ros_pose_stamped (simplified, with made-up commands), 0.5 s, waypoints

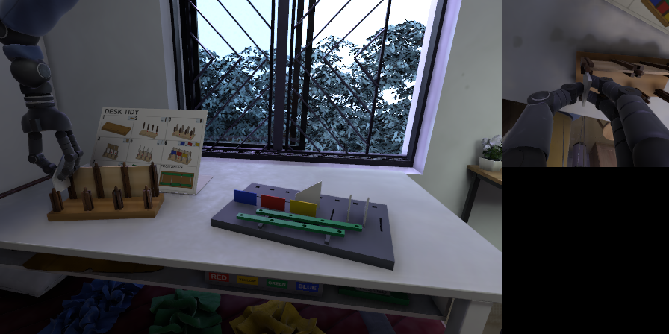R 608 115 120, 2 -5 -100, 45 -89 6, 0, tips 0 -13 177, 15 10 178, -15 9 178. Base. Camera 147 -626 367, 89 34 -31, 36 -93 1
pose: {position: {x: 0.6080, y: 0.1150, z: 0.1203}, orientation: {x: 0.972, y: 0.233, z: 0.005, w: 0.028}}
gripper: {position: 0.0001}
thumb: {thumb_x: 0.0000, thumb_y: -0.0127, thumb_z: 0.1767}
index: {index_x: 0.0152, index_y: 0.0104, index_z: 0.1784}
middle: {middle_x: -0.0152, middle_y: 0.0095, middle_z: 0.1779}
base: {forward: 0.0000, left: 0.0000, turn_left: 0.000}

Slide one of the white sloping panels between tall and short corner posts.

pose: {position: {x: 0.6071, y: 0.1156, z: 0.1014}, orientation: {x: 0.972, y: 0.233, z: 0.005, w: 0.028}}
gripper: {position: 0.0000}
thumb: {thumb_x: 0.0000, thumb_y: -0.0074, thumb_z: 0.1747}
index: {index_x: 0.0152, index_y: 0.0062, index_z: 0.1770}
middle: {middle_x: -0.0152, middle_y: 0.0045, middle_z: 0.1757}
